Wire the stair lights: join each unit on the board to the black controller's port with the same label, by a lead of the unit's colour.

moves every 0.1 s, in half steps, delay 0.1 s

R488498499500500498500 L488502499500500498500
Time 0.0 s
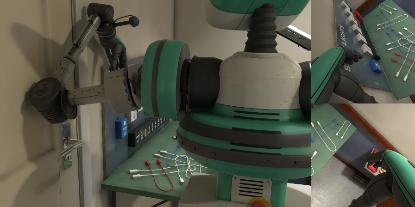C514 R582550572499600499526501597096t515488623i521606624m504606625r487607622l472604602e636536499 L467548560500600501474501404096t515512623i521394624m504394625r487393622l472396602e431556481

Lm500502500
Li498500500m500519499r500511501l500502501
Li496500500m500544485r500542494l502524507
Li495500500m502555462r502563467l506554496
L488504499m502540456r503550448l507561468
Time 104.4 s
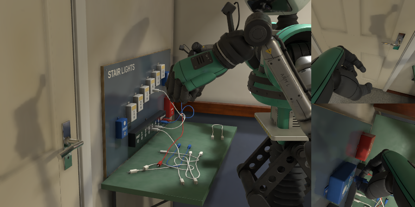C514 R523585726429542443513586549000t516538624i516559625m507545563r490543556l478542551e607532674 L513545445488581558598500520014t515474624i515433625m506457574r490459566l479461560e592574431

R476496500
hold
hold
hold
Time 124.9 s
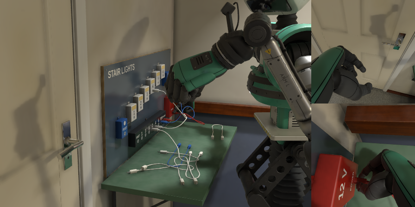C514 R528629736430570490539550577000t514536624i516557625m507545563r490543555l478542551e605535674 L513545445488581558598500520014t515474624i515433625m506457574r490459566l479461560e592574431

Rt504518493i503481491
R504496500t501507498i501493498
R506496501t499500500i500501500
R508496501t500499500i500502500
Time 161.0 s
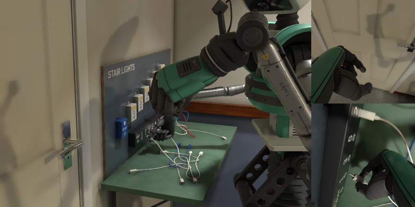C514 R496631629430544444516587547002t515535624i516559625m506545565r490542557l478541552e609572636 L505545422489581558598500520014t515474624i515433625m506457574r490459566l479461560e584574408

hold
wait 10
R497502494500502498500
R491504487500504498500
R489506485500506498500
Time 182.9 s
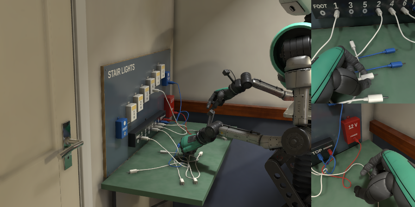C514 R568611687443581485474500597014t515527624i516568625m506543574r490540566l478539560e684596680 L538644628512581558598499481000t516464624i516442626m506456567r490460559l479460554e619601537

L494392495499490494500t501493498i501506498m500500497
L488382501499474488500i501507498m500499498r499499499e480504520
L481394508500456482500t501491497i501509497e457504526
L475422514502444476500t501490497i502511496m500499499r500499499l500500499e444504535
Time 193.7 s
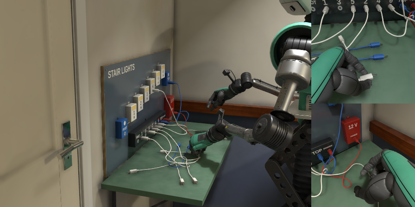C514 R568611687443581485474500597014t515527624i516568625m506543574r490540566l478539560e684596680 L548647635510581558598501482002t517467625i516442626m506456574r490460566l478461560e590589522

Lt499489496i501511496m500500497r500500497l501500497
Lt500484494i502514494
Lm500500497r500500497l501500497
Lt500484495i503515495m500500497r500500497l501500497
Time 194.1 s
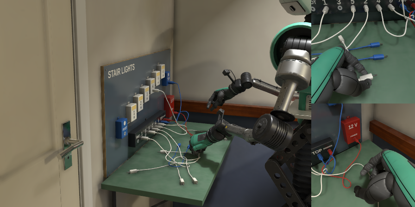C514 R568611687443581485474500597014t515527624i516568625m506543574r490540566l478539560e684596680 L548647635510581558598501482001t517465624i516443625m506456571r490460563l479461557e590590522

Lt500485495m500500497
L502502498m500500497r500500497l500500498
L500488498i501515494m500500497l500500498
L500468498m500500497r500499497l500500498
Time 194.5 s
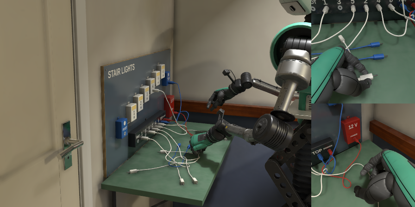C514 R568611687443581485474500597014t515527624i516568625m506543574r490540566l478539560e684596680 L548647635510581557598500483001t516465624i517443626m506456567r490460560l479461554e590589522

L498430498500496498500t500490497i501511496m500500497l500499498
L502398500500492496500t500494498i501507497m500500497r500499498e475480486
L505382509499482490500t500493498i501508497m500499498r500499499e475492506
L512386519498470482500t501491498i502510497l500499499e484512537
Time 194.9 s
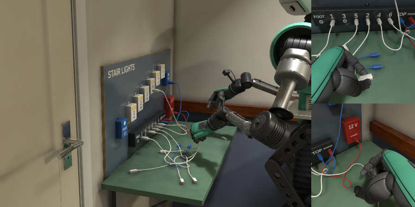C514 R568611687443581485474500597014t515527624i516568625m506543574r490540566l478539560e684597680 L548628635508581558599497490002t515466624i516442625m506456564r490459557l479460552e586587520

L517398532500458474500t502489497i502511497r499499499e497534574
L518412540503448470500t502487496i502512496l500499499e504546605
L514426548505444468500t502486496i502514495r500499499e506546625
L505434553509442469500t502485495i502515494m500500499r500499499e505532635
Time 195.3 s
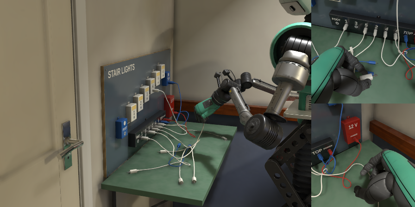C514 R568611687443581485474500597014t515527624i516568625m506543574r490540566l478539560e684596680 L552608643504579562594477524001t516465624i516443626m506455563r490458556l478459551e587595540

L489438557511442469500e499514637
L474440562515444471500e476488624
L457442568517444473500e450464608
L443442571518446476500e441448597
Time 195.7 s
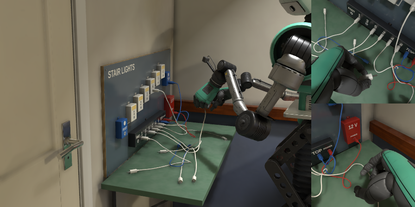C514 R568611687443581485474500597014t515527624i516568625m506543574r490540566l478539560e684596680 L547596657493572569570454555001t516465624i516443626m506455563r490457556l478459551e582593566

L433444570520448480500e459448595
L427448569522452484500e479450592
L423454569521454486500e474442578
L421460569521458490500e454426558
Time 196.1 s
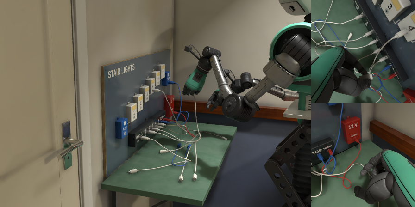C514 R568611687443581485474500597014t515527624i516568625m506543574r490540566l478539560e684596680 L531584672477564573540438567001t516465624i516443626m506455563r490457556l478459551e575581585

L422470559519466494500e450424537
L427480545515476495500e457430526
L441490529508488497500e467444513
L458498516504496500500e476462502
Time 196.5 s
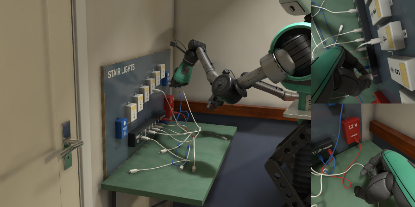C514 R568611687443581485474500597014t515527624i516568625m506543574r490540566l478539560e684596680 L516579683465558573524430567001t516465624i516443626m506455563r490457556l478459551e567566593

L477500506e486482497
Lt502487496i502513495
Lt502492497i501508497
Lt502493498i501507498m500500501l500500501
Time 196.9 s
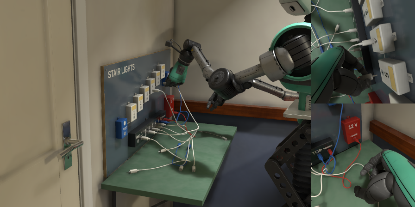C514 R568611687443581485474500597014t515527624i516568625m506543574r490540566l478539560e684596680 L514579684465557574524429567001t516465624i516442626m506455563r490457556l478459551e565564592

Lr500500501
Lm500500502
L500502498l501500501
hold
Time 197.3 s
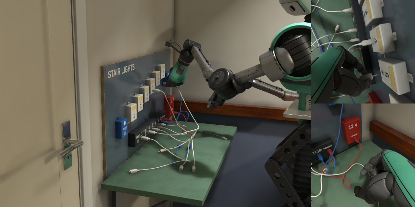C514 R568611687443581485474500597014t515527624i516568625m506543574r490540566l478539560e684596680 L514580684465557574524429566002t516465624i516442626m507455564r490457557l478459552e565564592

hold
hold
hold
hold
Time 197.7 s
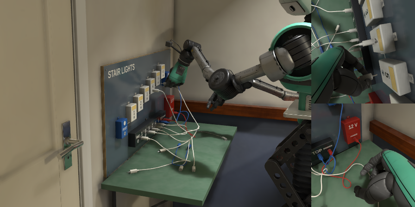C514 R568611687443581485474500597014t515527624i516568625m506543574r490540566l478539560e684596680 L514580684465557574524429566002t516465624i516442626m507455565r490457557l478459552e565564592

hold
L494496501499500494500
L486492503497498490500e491470511
L484492504e487468507
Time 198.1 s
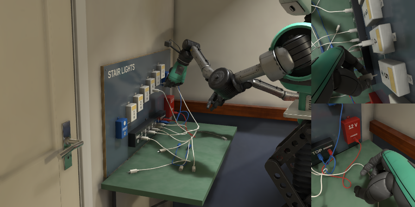C514 R568611687443581485474500597014t515527624i516568625m506543574r490540566l478539560e684596680 L512579684467560573521429567002t516465624i516442626m507455565r490457557l478459552e564561593

L485496505e490478501
L490500503
L492498503
L494498501i502509497r500501501
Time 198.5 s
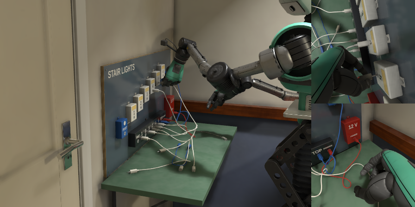C514 R568611687443581485474500597014t515527624i516568625m506543574r490540566l478539560e684596680 L510579685467560573520429568002t516465624i516442626m507455565r490457557l478459552e563558594

Lt503491498i502511497r500501500
Lt503490497i502512496m500500499r500500499l500500499
Lt501491498i501510497
Lt502490497i502512496r500499499
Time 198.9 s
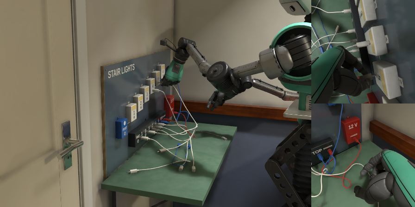C514 R568611687443581485474500597014t515527624i516568625m506543574r490540566l478539560e684596680 L510579685467560573521429568001t516465624i516442626m507455564r490458557l478459552e563558594

Lt502488496i502513495m500500499
Lt502487496i502514495
Lt502486495i502515494
Lt502487496i502513495r500500499
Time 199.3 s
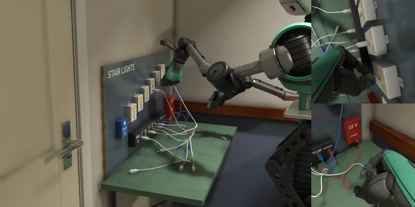C514 R568611687443581485474500597014t515527624i516568625m506543574r490540566l478539560e684596680 L510579685467560573521429568001t516465624i516443626m507455563r490457556l478459551e563558594

L498500502500502500500t503482494i504518493
L494500503t504472488i506527486r499500500
L490500503500502500500t504470486i505531484e494488499
L485498505
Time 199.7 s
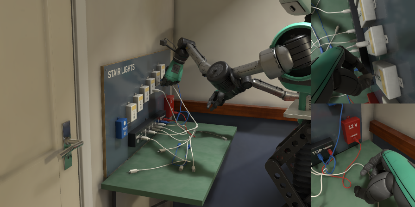C514 R569611687443581485474500597014t515527624i516568625m506543574r490540566l478539560e684596680 L509579685468560573521429568000t516464624i516443626m507455563r490457556l478459551e562557594

L483498506500502500500t505470486
L483500506t506471487i506531484
L483500506e496486502
L481500508e496484504
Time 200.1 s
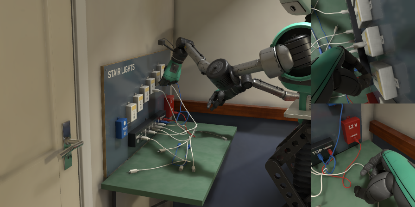C514 R569611687443581485474500597014t515527624i516568625m506543574r490540566l478539560e684596680 L508579685469561573522429568000t515463624i516442626m507455563r489457556l478459551e562555594

L479500510e499486506
Lt504471486
hold
L483502508
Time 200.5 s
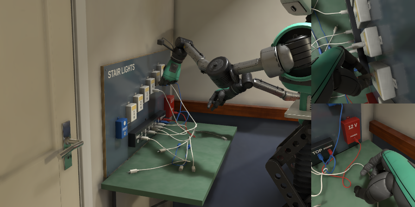C514 R569611687443581485474500597014t515527624i516568625m506543574r490540566l478539560e684597680 L507578685469561573521429568000t512462623i516442626m507455563r489457556l478459551e562553595

hold
L487502507t505481493i504522491
L494502503t502495499i501505499
L500502500t501501500i500499500
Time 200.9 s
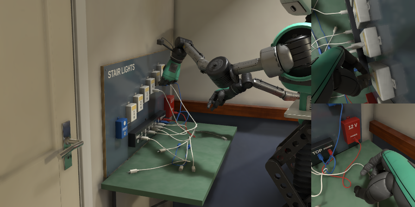C514 R569611687443581485474500597014t515527624i516568625m506543574r490540566l478539560e684597680 L507578685469561573521429568000t512462623i516441626m507455563r489457556l478459551e561553595

L502502500t500502500
L506504499t500502500i499499500
L516504496502500504500t500502500i499498500
L527506495503498506500t501506500i499494499m500500502r500501502l500501501
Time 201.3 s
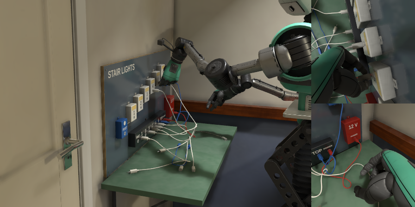C514 R568611687443581485474500597014t515527624i516568625m506543574r490540566l478539560e684597680 L508579685468560574522429567004t512466624i515439626m507455563r489457556l478459551e561556593

L531506493503498508500t502506500i499496499m500499504r500502504l500501504
L527504495501498506500t503504500i500497499m500501507r500501503l500501503
L514504497m500501504r501503504l501501505
Lm500502505r501501505l501501504
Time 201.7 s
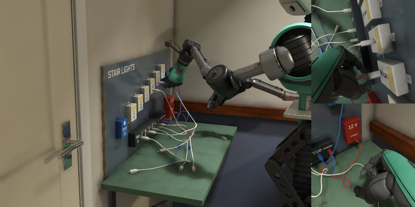C514 R568611687443581485474500597014t515527624i516568625m506543574r490540566l478539560e684597680 L513580684464557574524429566011t514471624i515434625m507456569r490460560l478460555e562561590

L502500500500500500500i500501500m500501504l501501504
Lr500499503
Lm499500502
Lt500498500i500503500m499499502r500500502l500500501
L498498500t500497500i500504500
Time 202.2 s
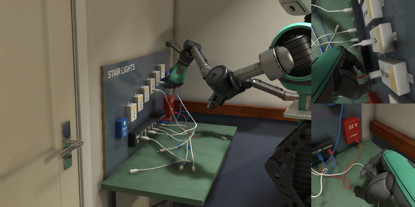C514 R568611687443581485474500597014t515527624i516568625m506543574r490540566l478539560e684597680 L513580684464557574524429566010t515471624i515435625m506457573r490460565l479461559e562561590

L498496500i500504500
Lt500497501i500505500
Li500505500
Lt500497500i500505500
